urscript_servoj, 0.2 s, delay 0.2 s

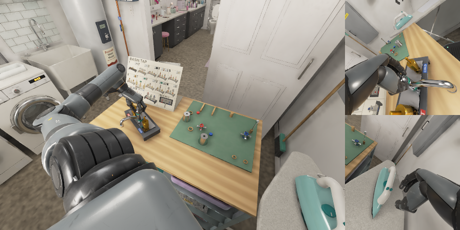R joints 12 46 -12 130 37 -87 30, 527 -236 1109, 0 0 -100, 98 18 0, 34, tips 17 21 123, 26 72 125, 6 72 125, -15 72 121. L joints -31 64 37 77 108 -89 -88, 275 652 1002, 3 -3 -100, -62 78 -4, 21, tips 17 -30 123, 25 -65 124, 6 -69 124, -13 -41 57. Torso joints 788. Base. Head 54 45. Camera 98 68 1546, 42 57 -71, 81 -59 0
servoj([0.2106, 0.8052, -0.2122, 2.2743, 0.6394, -1.5099, 0.5202]) # right
rq_move(164) # right
set_thumb([0.017, 0.021, 0.123]) # right
set_index([0.026, 0.072, 0.125]) # right
set_middle([0.006, 0.072, 0.125]) # right
set_ring([-0.015, 0.072, 0.121]) # right
servoj([-0.5346, 1.1156, 0.6508, 1.3468, 1.8828, -1.5560, -1.5313]) # left
rq_move(200) # left
set_thumb([0.017, -0.030, 0.123]) # left
set_index([0.025, -0.065, 0.124]) # left
set_middle([0.006, -0.069, 0.124]) # left
set_ring([-0.013, -0.041, 0.057]) # left
set_torso([0.788])
set_base([0.000, 0.000, 0.0000])
set_head([0.9382, 0.7867])

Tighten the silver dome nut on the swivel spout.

servoj([0.2102, 0.8055, -0.2107, 2.2717, 0.6415, -1.5086, 0.5182]) # right
rq_move(163) # right
set_thumb([0.017, 0.021, 0.124]) # right
set_index([0.026, 0.073, 0.125]) # right
set_middle([0.006, 0.072, 0.124]) # right
servoj([-0.5085, 1.1341, 0.6285, 1.3243, 1.8846, -1.5932, -1.5794]) # left
rq_move(240) # left
set_thumb([0.018, -0.044, 0.119]) # left
set_index([0.024, -0.058, 0.122]) # left
set_middle([0.006, -0.063, 0.122]) # left
set_base([0.000, 0.000, -0.0007])
set_head([0.9400, 0.7865])
